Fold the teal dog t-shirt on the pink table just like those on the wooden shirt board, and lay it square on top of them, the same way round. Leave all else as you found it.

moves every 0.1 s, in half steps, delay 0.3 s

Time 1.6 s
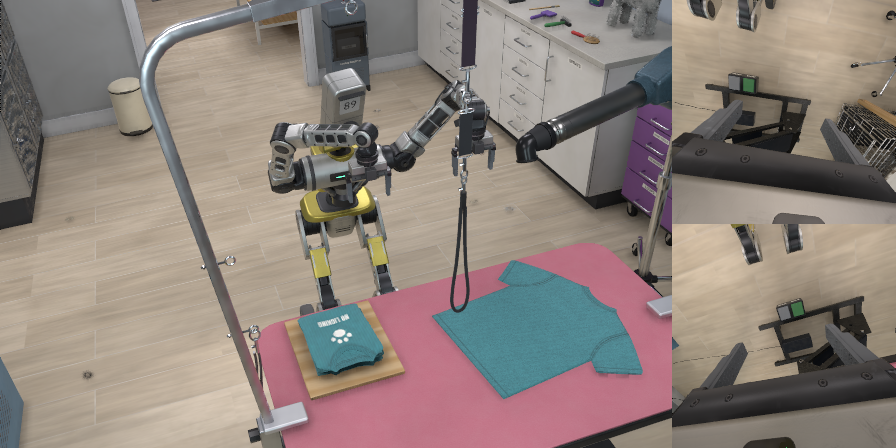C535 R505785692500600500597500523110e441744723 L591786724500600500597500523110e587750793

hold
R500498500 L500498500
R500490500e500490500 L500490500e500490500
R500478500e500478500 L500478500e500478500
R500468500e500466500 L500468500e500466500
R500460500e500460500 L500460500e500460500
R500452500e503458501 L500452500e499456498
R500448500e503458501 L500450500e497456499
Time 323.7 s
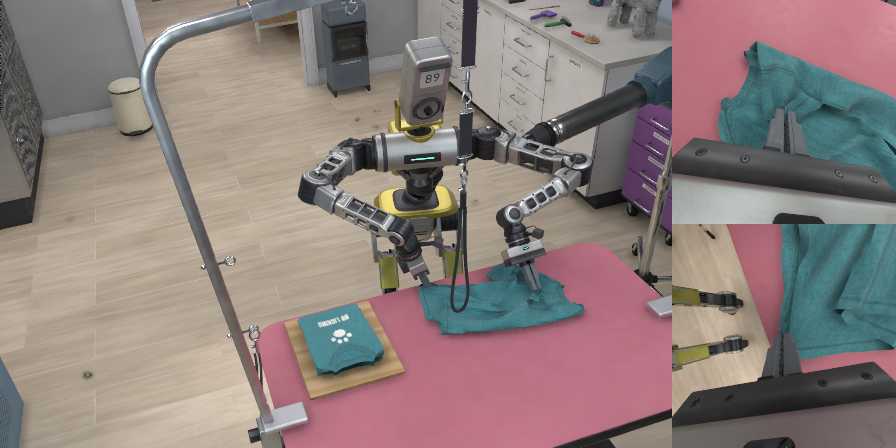C535 R543820625534594506518500402002e465753661 L617818610525569433406500465012e662769688

L489484509504506498500
L481466506506512499505
L475456503507514501500
L466458498507514501500
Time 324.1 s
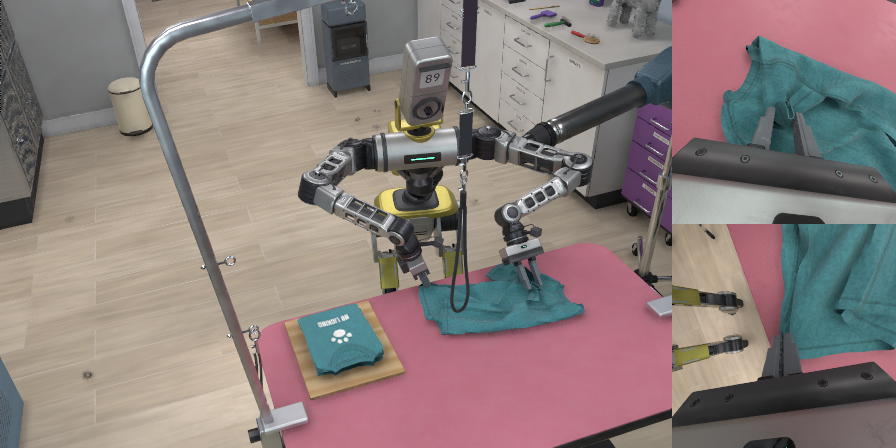C535 R543820625534594506518500402002e465753661 L617818612525569433406500465026e663769688

Re500502500 L452472491509514500500e480478476
L439486486512516501500e468480464
L423494480512518501500
L410496477510518502500
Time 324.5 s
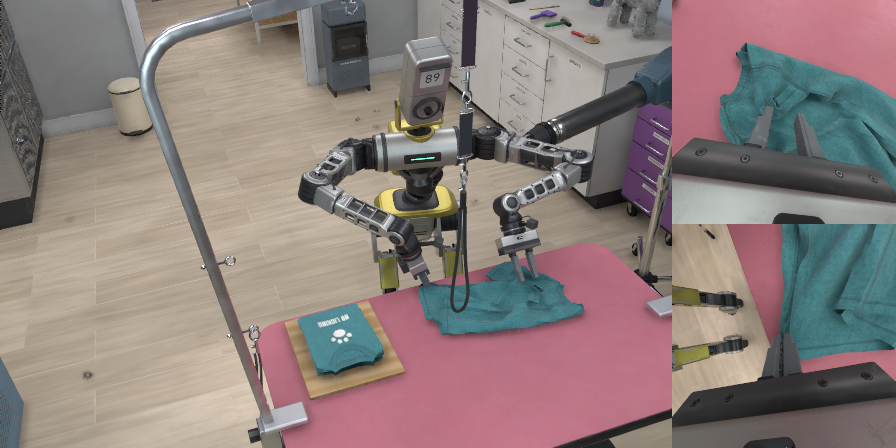C535 R543820625534594506518500402002e465753661 L611810613519573434403501474031e662766688

L398498474510518502500
L394498474512518501500
L395498473512520501500
L402498474510520502500e425494457
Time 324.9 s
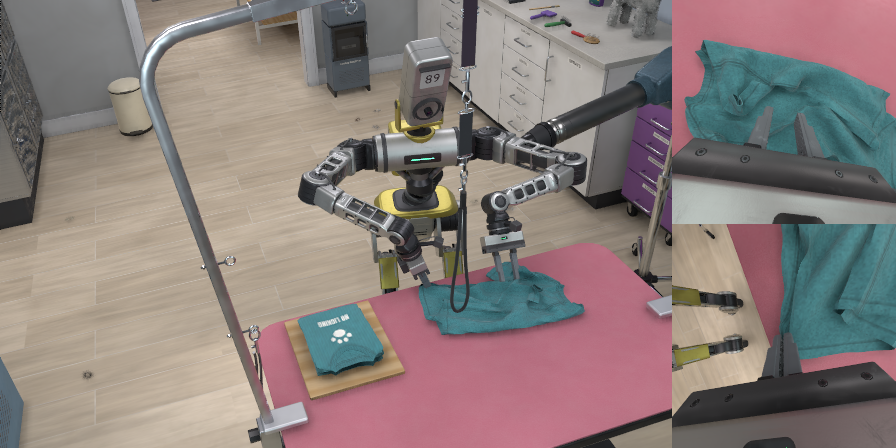C535 R543820625534594506518500402002e465753661 L596808609510578438401502486031e653763678

L417498476510518502500e438492469
L430498481510518502500e448494478
L447500485507514501500
L461498487503510501500
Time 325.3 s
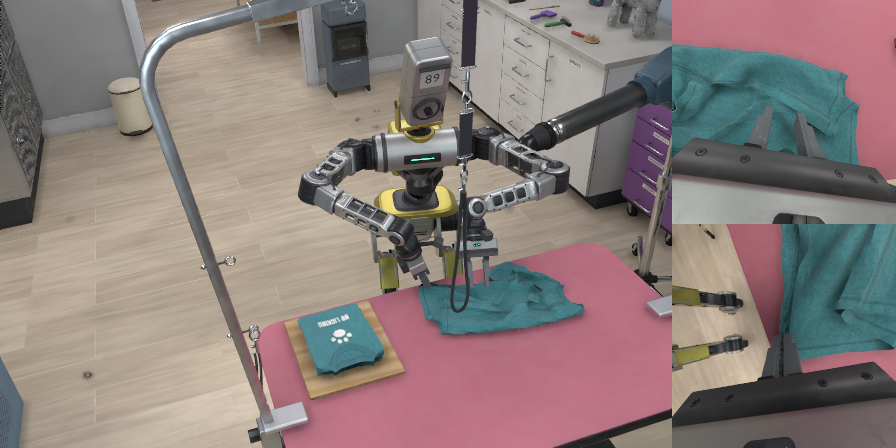C535 R543820625534594506518500402002e465753661 L574808604501583444400502500031e637762667

R502502504 L467502491503506501500
L473504493504504498500
L481502498503502497500
hold
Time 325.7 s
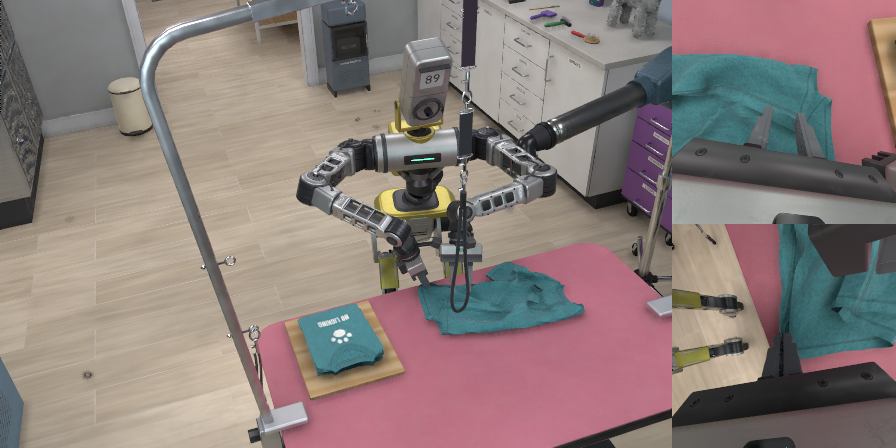C535 R542820624537593506517500401002e463754661 L562808600494586449401500511031e628762664

hold
hold
hold
hold
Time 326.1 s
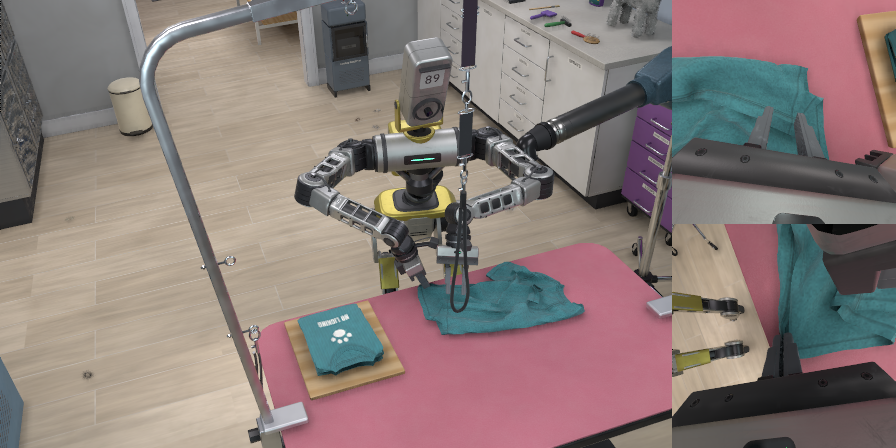C535 R542820624539592506516500401002e462755662 L559808599491586450401498515031e626762663

R507504506499496512500
R506502504500500500500
R504502505502502486500
R503502503504504476500 L498500501
R501502502504508470500
R500500500505510467500
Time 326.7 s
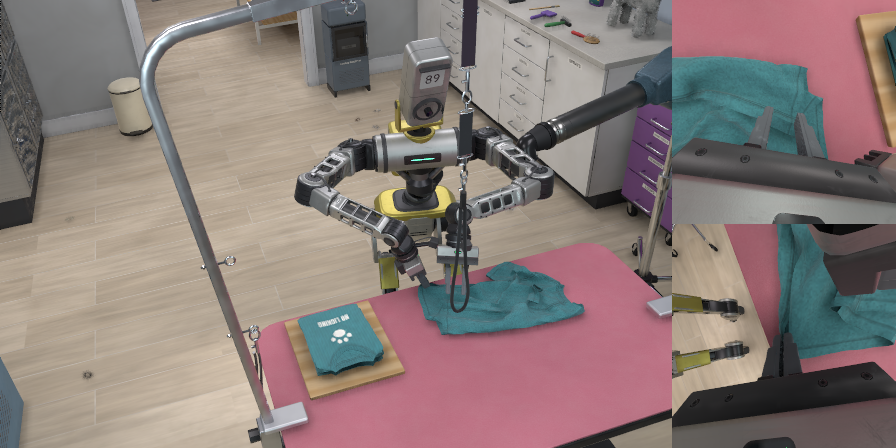C535 R542820624541591506515499401002e462755662 L559808599490586450401497515031e626763663

R499498498504510465500
R500498500504510465500e462536522
R498500501504508470500
R500500500502506481500
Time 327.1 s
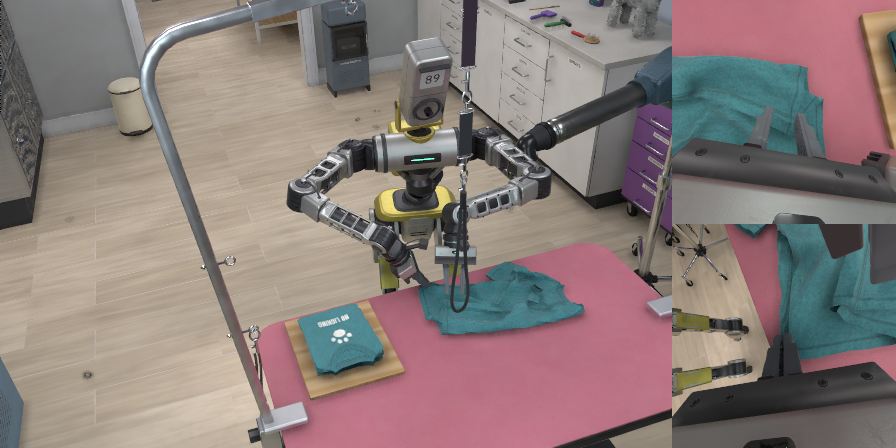C535 R543820625558581505510499401002e454762665 L558808599493587450401500513031e625762663

R500500500
hold
R500500500
hold
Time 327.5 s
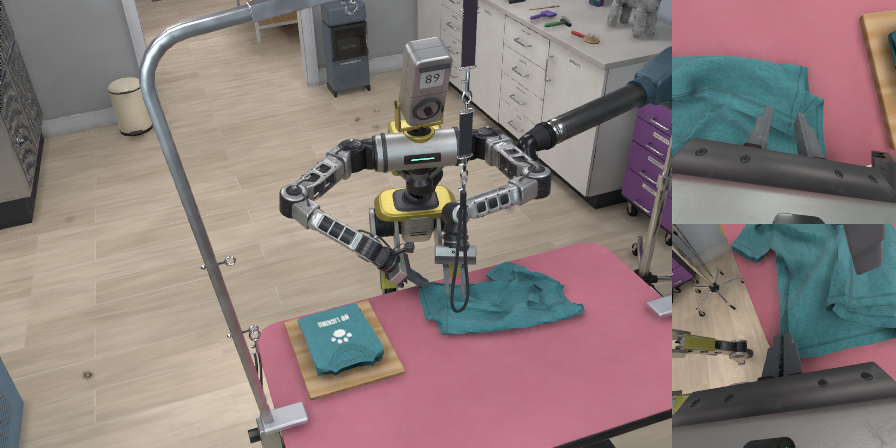C535 R542820625574567503504500400002e448769669 L559808599494587450401500513031e625762662

L499504498
L498524492503500501500
L496544486506500499500
L495550485508500498500
L495544485508500498497
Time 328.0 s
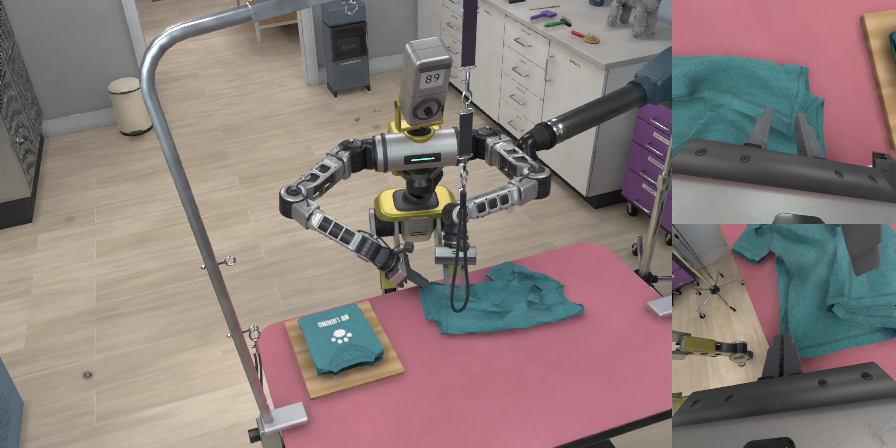C535 R542820625574567503504500400002e448769669 L559809599494587451401500513031e624762662

L497534488508500498500
L498524495506500499500
L499510498504500500500
hold
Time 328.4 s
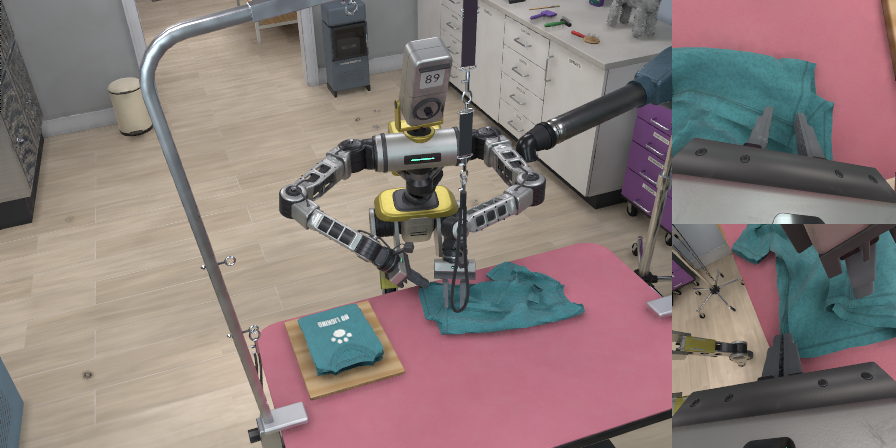C535 R542820625574567503504500400002e448769669 L558818595494590456401500513031e620766661

hold
L500500500500500500490
L500500500500500500490
L500500500500500500503
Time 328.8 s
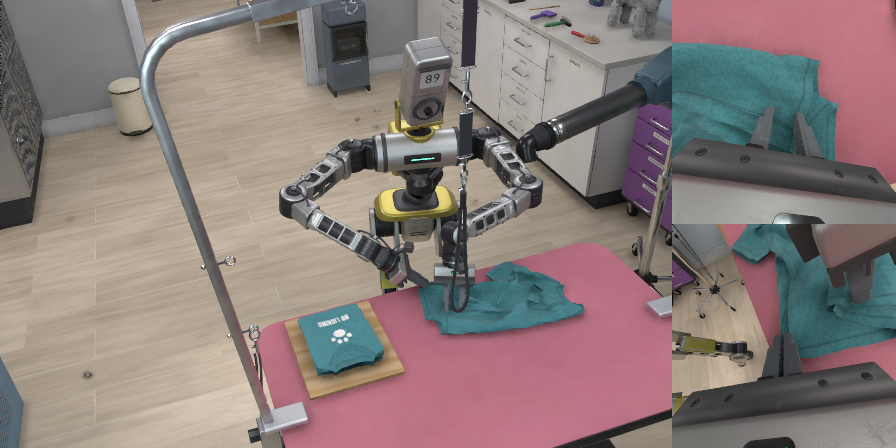C535 R542820625574567503504500400002e448769669 L558821595495591458401500513028e618768661

hold
L500500500500500500493
L500500500500500500490
L500500500500500500490
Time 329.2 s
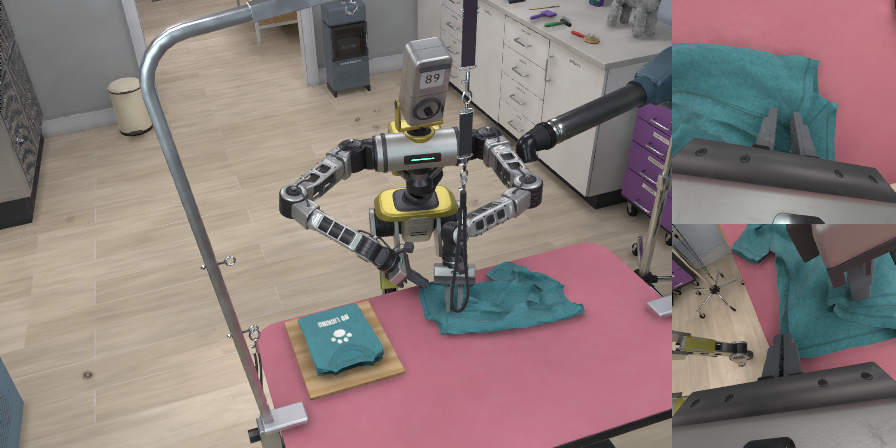C535 R542820625574567503504500400002e448769669 L558821595495591458401500513021e618768661

L500500500500500500503
L500500500500500500497
hold
hold
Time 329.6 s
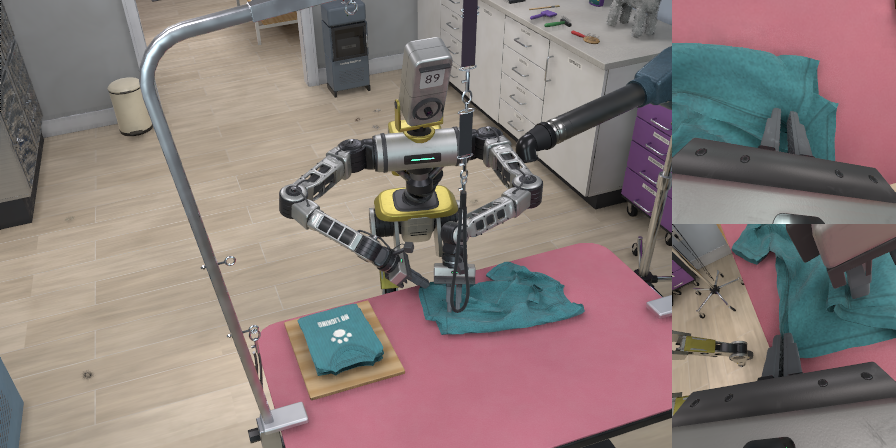C535 R542820625574567503504500400002e448769669 L558821595495591458401500513014e618768661

hold
L500500500500500500495
hold
hold
hold
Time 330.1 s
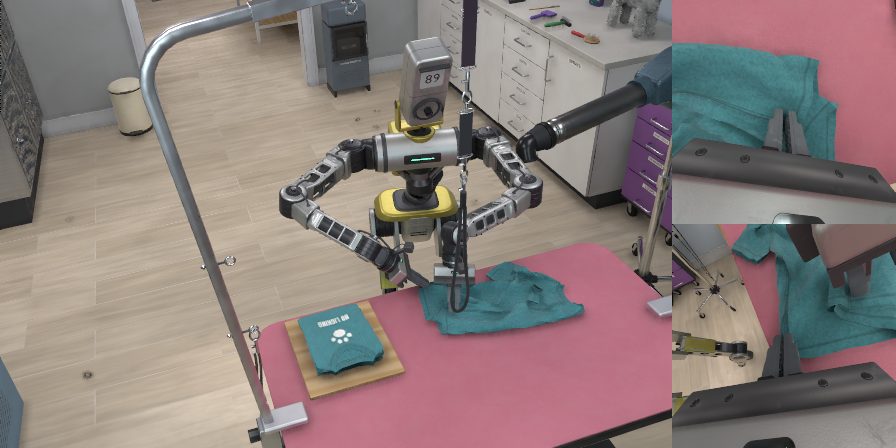C535 R542820625574567503504500400002e448769669 L558821595495591458401500513006e618768661

L499500498498500501500
L499496494496500500500
L499490489494500501500
L498478481492500502500
L499470474490500502500
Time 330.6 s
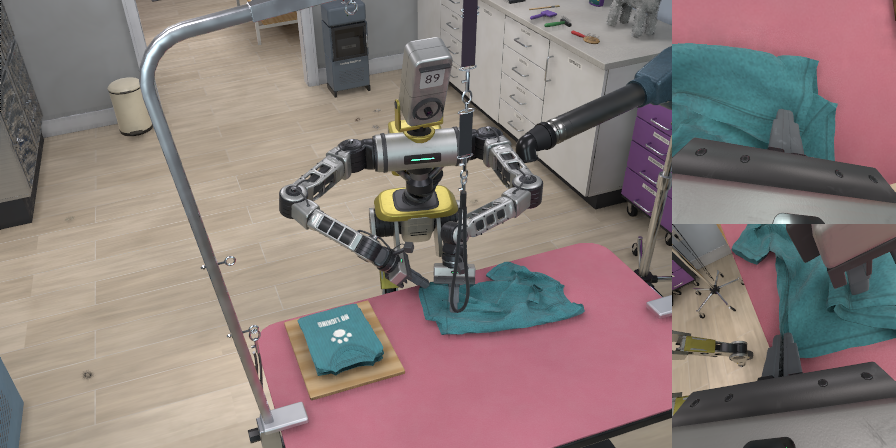C535 R542820625574567503504500400002e448769669 L557821595494590458401500513000e619768661

L498462466489500501500
L498460461491500500500
L499472474494500501500
hold
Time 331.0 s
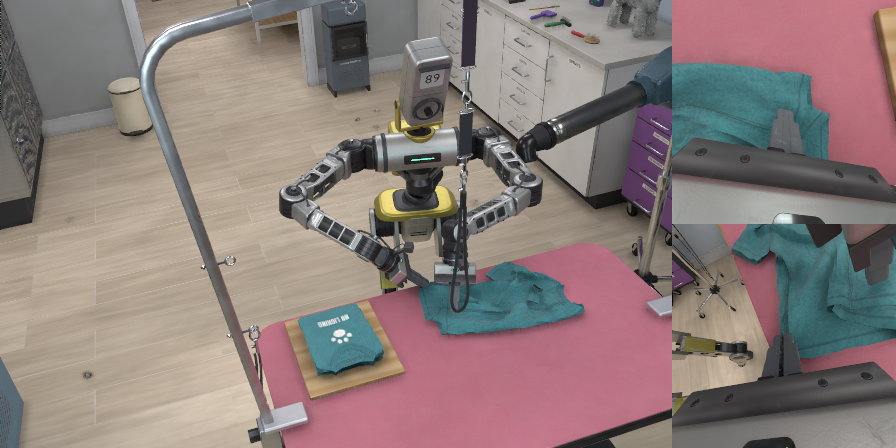C535 R542820625574567503504500400002e448769669 L557816590493588452401500513000e618767661

hold
L500500500
hold
R500500500500502500500 L497502503502500499518
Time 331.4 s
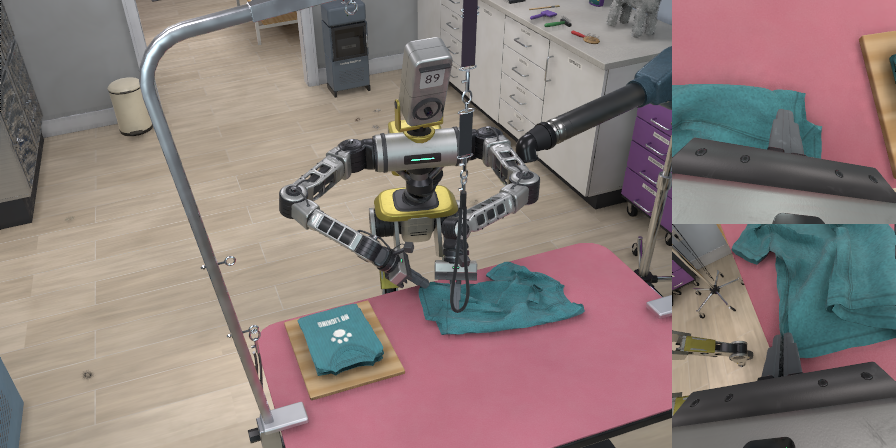C535 R542820625574567503504500400002e448769669 L557811586493586449401500513000e616764660

R497500503499512498500 L489506518506498499500
R494500505499522498500 L479512536513496499523
R494500507501528497500 L478516539517496499500
R494500507500528496500 L484520532517496499500
R495502504498528496500 L491528519
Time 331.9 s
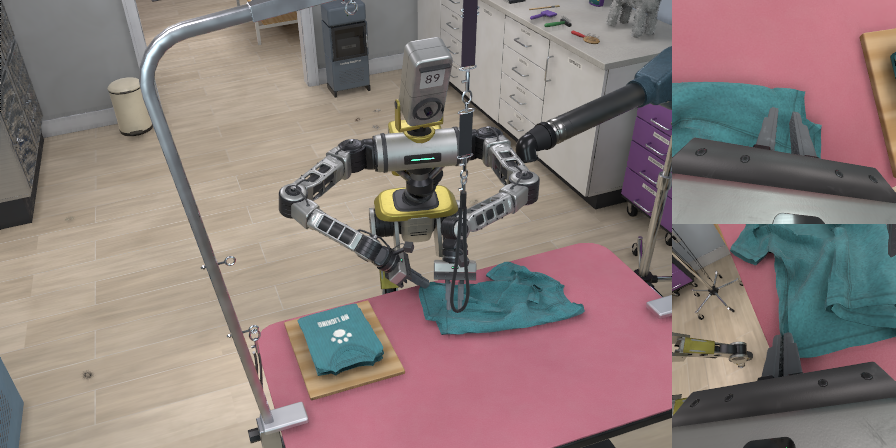C535 R542820625575567500501500400002e447769670 L556812587494587450401500512018e615764660

R497500503499526498500 L495532513
R499498503501516497500 L500532509
L500526504
L498516501
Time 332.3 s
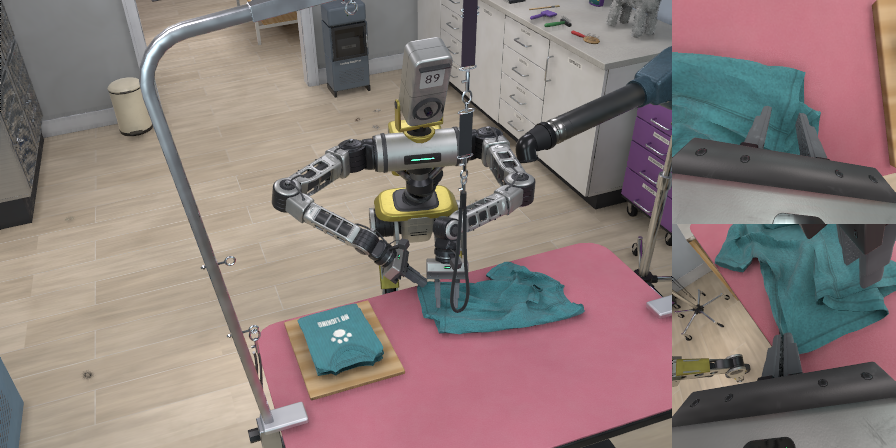C535 R541820626575565485480499402002e442765674 L552816594496591459400500510035e612766660

hold
hold
L500500500502500499490
R500502500
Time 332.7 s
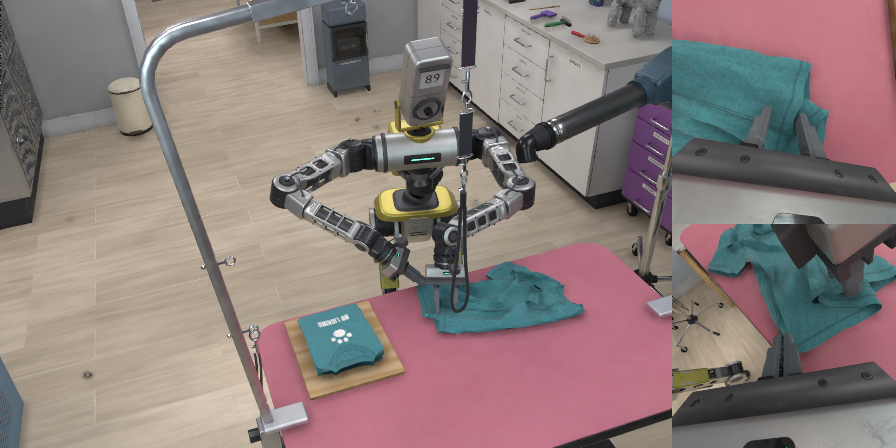C535 R541820627574564480473500404002e442763674 L552821595496591459400500510035e613768660

L498500501500500500500
hold
L500500500
hold
